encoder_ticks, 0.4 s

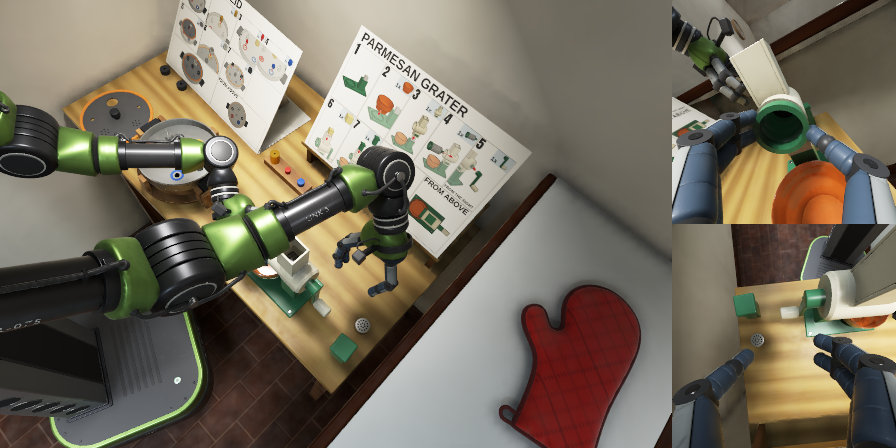R joints -9 45 48 -43 -100 -117, 658 -211 184, -36 -11 -93, -38 93 3, 65, tips 0 -42 146, 12 40 146, -12 40 147. L joints -11 7 71 71 -86 -36, 525 -85 140, 42 -91 1, -78 -36 -51, 50, tips 0 32 144, 12 -36 147, -12 -35 146. Torso joints 749. Camera 442 -413 961, 25 37 -90, 92 -38 10
1945,2559,2600,1561,905,720,65,0,-42,146,12,40,146,-12,40,147,1924,2129,2856,2861,1068,1636,50,0,32,144,12,-36,147,-12,-35,146,749

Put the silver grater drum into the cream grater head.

1948,2459,2864,1556,846,649,65,0,-42,146,12,41,146,-12,41,147,1924,2128,2859,2859,1066,1637,52,0,33,144,12,-38,147,-12,-37,146,749
